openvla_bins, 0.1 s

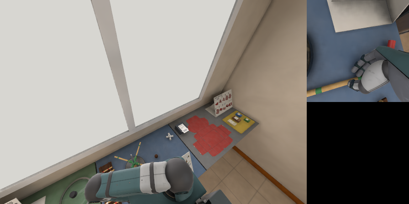R -170 769 850, -54 41 74, 71 69 14, 18, tips 16 30 124, 24 64 125, 7 64 126. Base. Camera 1166, 0 -74 -67

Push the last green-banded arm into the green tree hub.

125 129 127 128 132 132 49 128 128 128 128 128 128 128 128 128 128 128 128
